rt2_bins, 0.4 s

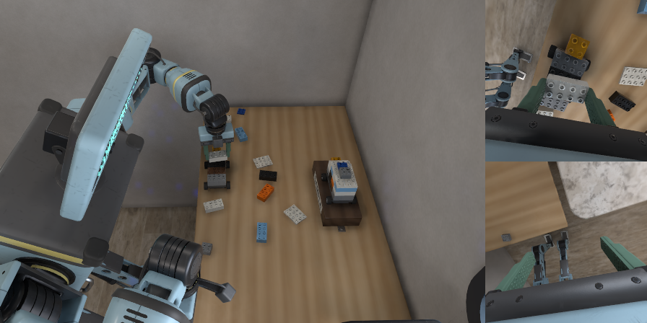R 377 -211 295, 0 0 -100, 0 -100 0, 110. L 361 398 104, 0 -1 -100, 97 25 -1, 62. Base. Camera 502 -498 1066, -4 67 -74, 100 6 0

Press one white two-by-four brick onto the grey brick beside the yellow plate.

0 128 128 128 128 128 128 0 122 145 121 129 128 105 133 128 128 128
